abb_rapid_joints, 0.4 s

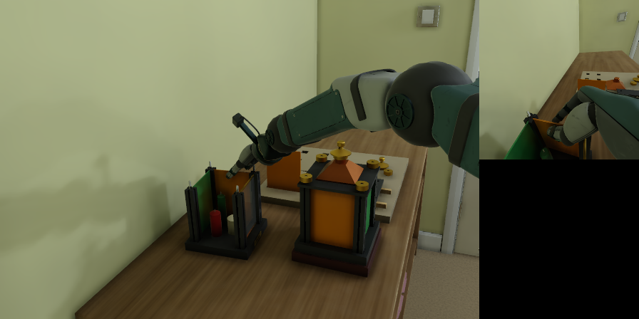R joints 67 74 44 10 66, 430 -769 926, 70 -23 -68, -40 -91 -11, 2, tips 15 33 124, 16 55 126, 6 45 63. Torso joints 662. Base. Camera 421 182 1353, -1 -92 -38, -100 3 -6
MoveAbsJ [66.8,74.2,43.6,9.8,65.8], vmax, fine, tool0;
g_MoveTo 1.8;
Set_thumb [15.3,32.9,124.2];
Set_index [16.1,54.6,126.4];
Set_middle [6.2,44.7,62.8];
Set_torso [662.1];
Set_base [0.0,0.0,0.0];

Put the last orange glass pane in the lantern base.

MoveAbsJ [66.8,73.9,43.5,10.1,65.8], vmax, fine, tool0;
g_MoveTo 7.6;
Set_thumb [15.2,30.8,124.3];
Set_index [15.6,64.3,125.8];
Set_middle [6.3,41.8,71.2];
